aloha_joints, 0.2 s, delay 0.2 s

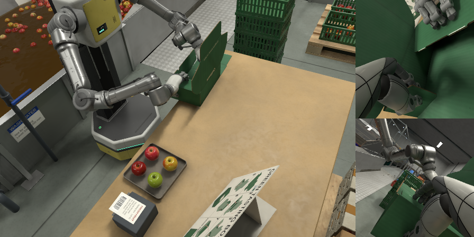R joints 41 38 -26 90 109 -71 -59, 629 -95 867, -3 50 -86, -5 86 50, 75, tips 12 9 135, 25 101 136, 7 100 135, -11 101 131. L joints 39 29 -42 105 20 -69 12, 706 92 852, 33 15 -93, -72 67 -15, 0, tips 17 -42 133, 25 -55 135, 5 -56 135, -11 -57 131. Torso joints 671. Base. Camera 1242 -938 1812, -40 52 -75, 85 52 -10
[0.688, 0.501, -0.739, 1.834, 0.357, -1.208, 0.217, 0.00, 0.017, -0.042, 0.133, 0.025, -0.055, 0.135, 0.005, -0.056, 0.135, -0.011, -0.057, 0.131, 0.707, 0.656, -0.457, 1.574, 1.900, -1.240, -1.033, 0.73, 0.012, 0.009, 0.135, 0.025, 0.101, 0.136, 0.007, 0.100, 0.135, -0.011, 0.101, 0.131, 0.671, 0.000, 0.000, 0.000]

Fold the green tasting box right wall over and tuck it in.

[0.686, 0.499, -0.740, 1.826, 0.363, -1.204, 0.217, 0.00, 0.009, -0.072, 0.120, 0.020, -0.037, 0.126, 0.006, -0.049, 0.132, -0.011, -0.054, 0.129, 0.732, 0.661, -0.506, 1.597, 1.833, -1.229, -0.971, 0.55, 0.012, 0.015, 0.134, 0.025, 0.096, 0.136, 0.007, 0.096, 0.135, -0.011, 0.099, 0.131, 0.671, 0.000, 0.000, 0.000]
